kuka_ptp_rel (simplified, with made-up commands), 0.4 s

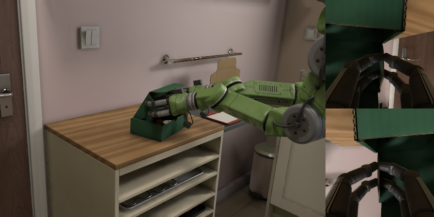R joints -19 -22 30 83 -43 -35 -23, 604 -123 984, 95 -9 -29, 11 99 4, 0, tips 18 -9 144, 18 4 142, -18 5 144, -18 -8 143. L joints -28 -9 12 91 -43 -41 -21, 610 52 986, 96 2 -29, -3 100 -4, 0, tips 19 12 145, 18 -1 145, -18 -4 144, -18 9 146. Torso joints 820. Base. Camera 73 1050 1327, 42 -86 -29, -89 -45 5

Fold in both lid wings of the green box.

R: PTP_REL {A1 1.61, A2 7.30, A3 -18.71, A4 3.93, A5 -39.70, A6 9.72, A7 32.62}
R: SET_index({index_x 0.0, index_y -1.2, index_z -0.3})
R: SET_ring({ring_x 0.0, ring_y 0.4, ring_z -1.2})
L: PTP_REL {A1 0.73, A2 3.20, A3 -10.20, A4 -2.18, A5 -35.82, A6 8.43, A7 29.77}
